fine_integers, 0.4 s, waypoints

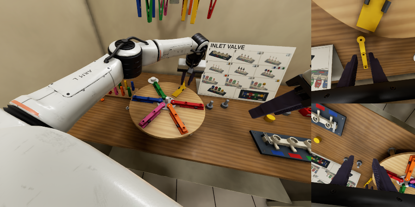R 433 -138 234, 36 10 -93, -55 83 -12, 50. L 710 129 69, 33 10 -94, -29 96 0, 30. Base. Head 28 46. Camera 141 38 444, 61 33 -72, 47 -88 0
43285,-13803,23440,-8301,26311,-177,4969,71010,12932,6924,-4143,27577,726,3004,0,0,0,4895,8013

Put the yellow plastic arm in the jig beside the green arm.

43284,-13803,23442,-8301,26310,-176,4969,70844,12956,1960,-4145,27576,725,3004,-1,-3,0,4891,8015
